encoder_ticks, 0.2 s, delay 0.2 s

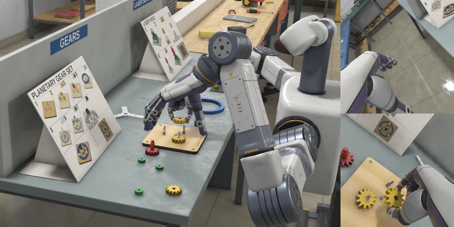R joints 94 62 -84 132 -117 83 -110, 480 -208 81, 1 0 -100, 100 0 1, 21, tips 15 22 124, 14 72 125, 6 45 63, -10 42 56, -22 41 51. L joints 154 87 -89 107 100 -116 23, 322 457 339, 0 0 -100, -100 0 0, 96, tips 15 12 123, 21 -106 124, 4 -106 125, -13 -107 122, -28 -104 102. Torso joints 573. Camera 42 1581 828, 24 -90 -37, -96 -27 5
3117,2754,1096,3545,715,2991,799,21,15,22,124,14,72,125,6,45,63,-10,42,56,-22,41,51,3797,3042,1034,3270,3188,731,2304,96,15,12,123,21,-106,124,4,-106,125,-13,-107,122,-28,-104,102,573

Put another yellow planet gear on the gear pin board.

3104,2829,1100,3565,721,2959,749,6,16,43,119,17,51,119,6,45,63,-10,42,56,-22,41,51,3797,3041,1034,3270,3188,730,2304,96,15,12,123,21,-106,124,4,-106,125,-13,-107,122,-28,-104,102,573
